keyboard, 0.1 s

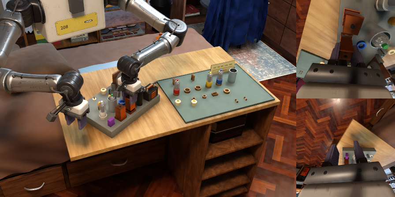R -254 850 919, 0 100 0, -89 0 46, 42. L -68 930 1165, 1 100 1, -77 0 63, 31. Base. Camera 1829, 1 62 78, 100 -1 0

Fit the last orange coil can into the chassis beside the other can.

L> f4 s1 x31
